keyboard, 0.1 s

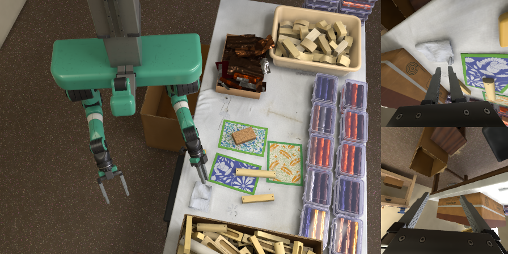R -317 1730 596, 30 63 -71, 91 3 41, 80. L 73 1771 695, 28 78 -56, 49 39 78, 18. Base. Camera 1845, 0 88 48, 100 0 0

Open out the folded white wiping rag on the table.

R> d9 s3 k1 q2 L> a1 r1 s7 e3 l2
